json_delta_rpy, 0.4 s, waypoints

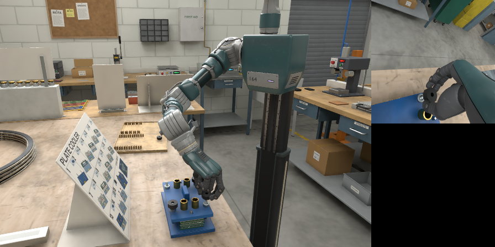R 527 102 105, 3 0 -100, -28 96 -1, 22, tips 16 27 125, 24 63 126, 7 65 125, -10 42 59, -22 41 53. Base. Camera 1042 529 545, -67 -67 -32, -71 71 0

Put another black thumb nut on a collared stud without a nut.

{"arm": {"position": {"x": -1.1, "y": -3.7, "z": -2.3}, "rotation": {"roll": 0.3, "pitch": 0.0, "yaw": 0.2}, "grip": 0.08, "thumb": {"thumb_x": 0.3, "thumb_y": 6.5, "thumb_z": -1.2}, "index": {"index_x": -0.4, "index_y": -2.3, "index_z": -0.5}, "middle": {"middle_x": -0.2, "middle_y": -2.5, "middle_z": -0.6}, "ring": {"ring_x": 0.7, "ring_y": -0.6, "ring_z": 0.8}, "little": {"little_x": 0.9, "little_y": -1.0, "little_z": 0.6}}}
